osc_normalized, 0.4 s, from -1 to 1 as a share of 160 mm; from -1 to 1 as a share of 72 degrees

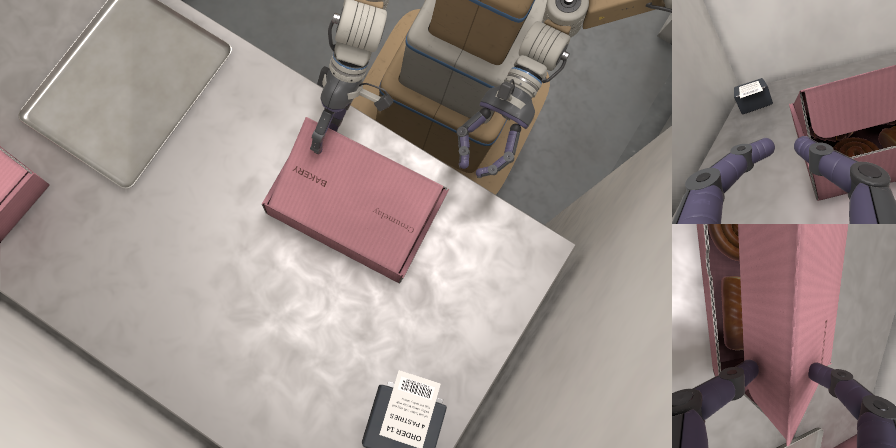R 500 -120 150, 53 1 -85, 85 -1 53, 41, tips 0 -30 145, 0 28 146. L 425 132 156, 97 -5 -25, -10 -98 -20, 16, tips 0 17 146, 0 -16 146. Base. Camera 860 101 1360, -19 -11 -98, -47 88 -1

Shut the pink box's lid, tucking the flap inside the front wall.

[-0.003, 0.005, -0.030, 0.001, -0.020, 0.004, 0.58, 0.000, 0.000, 0.000, 0.000, 0.000, 0.000, 0.002, 0.002, -0.002, 0.000, 0.000, 0.000, 0.72, 0.000, 0.000, 0.000, 0.000, 0.000, 0.000, 0.000, 0.000, 0.000]
